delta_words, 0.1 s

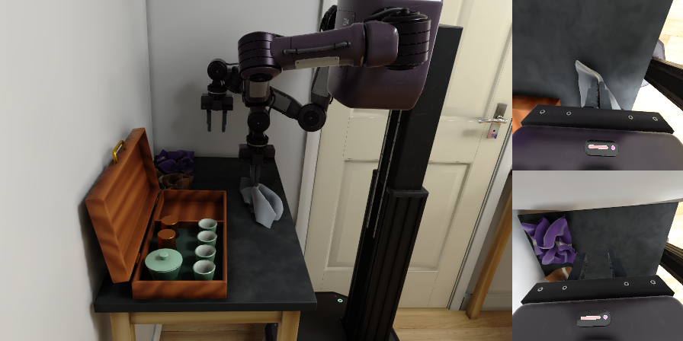R -116 452 1346, 0 100 0, 100 0 9, 40. L 29 553 1132, 0 100 0, 100 0 8, 2. Base. Camera 600, 3 41 91, 100 -6 0

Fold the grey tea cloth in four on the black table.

R right 0 L left 2 down 11 away 19 tipaway 0 close 2 B500500500
